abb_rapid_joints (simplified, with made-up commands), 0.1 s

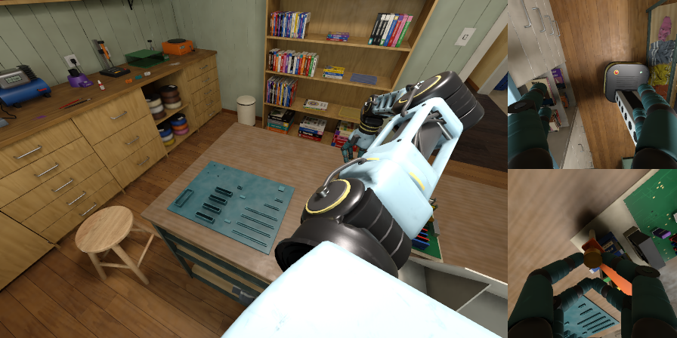R joints 38 112 -93 57 -38 65 -41, 111 -753 156, 3 7 -100, -87 49 1, 19, tips 19 -17 130, 19 18 131, -19 5 127, -19 -6 127. L joints 98 104 -96 139 -90 93 -55, 299 356 231, 0 0 -100, 0 -100 0, 112, tips 19 66 131, 19 -66 131, -19 -66 131, -19 66 131. Torso joints 756. Base. Head -55 44. Camera 98 -70 660, 41 -59 -70, -82 -57 0
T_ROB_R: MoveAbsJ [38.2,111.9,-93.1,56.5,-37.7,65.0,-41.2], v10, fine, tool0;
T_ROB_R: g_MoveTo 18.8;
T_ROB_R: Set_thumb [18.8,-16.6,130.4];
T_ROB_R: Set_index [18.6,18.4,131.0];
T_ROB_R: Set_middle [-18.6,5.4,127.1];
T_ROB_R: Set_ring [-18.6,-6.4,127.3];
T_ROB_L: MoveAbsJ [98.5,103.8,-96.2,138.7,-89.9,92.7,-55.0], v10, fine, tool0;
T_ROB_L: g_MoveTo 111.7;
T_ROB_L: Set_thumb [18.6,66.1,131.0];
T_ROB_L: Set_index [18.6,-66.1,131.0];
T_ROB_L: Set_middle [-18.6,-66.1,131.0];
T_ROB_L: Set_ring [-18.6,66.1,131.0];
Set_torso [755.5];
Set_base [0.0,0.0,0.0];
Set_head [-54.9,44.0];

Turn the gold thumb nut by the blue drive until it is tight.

T_ROB_R: MoveAbsJ [33.2,112.5,-91.5,57.8,-32.2,60.8,-7.1], v200, fine, tool0;
T_ROB_R: g_MoveTo 3.9;
T_ROB_R: Set_thumb [18.7,-4.3,125.7];
T_ROB_R: Set_index [18.6,-2.9,122.1];
T_ROB_R: Set_middle [-18.6,-1.6,122.6];
T_ROB_R: Set_ring [-18.6,1.7,123.6];
T_ROB_L: MoveAbsJ [98.5,103.8,-96.2,138.6,-89.9,92.7,-55.1], v10, fine, tool0;
Set_base [0.1,0.1,0.0];
